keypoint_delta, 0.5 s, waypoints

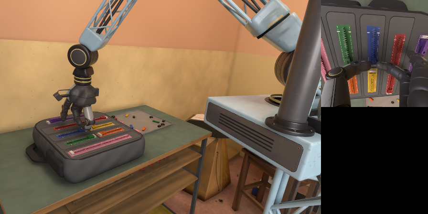R -281 358 783, -7 99 7, -70 -10 71, 11, tips 0 -20 158, 30 97 175, 0 14 161, -30 98 175. Base. Camera 1184, 3 30 95, 100 -9 0

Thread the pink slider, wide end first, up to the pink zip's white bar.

R526471588493500482537499523t500497500i500526483m500508500r500526483 B500500500
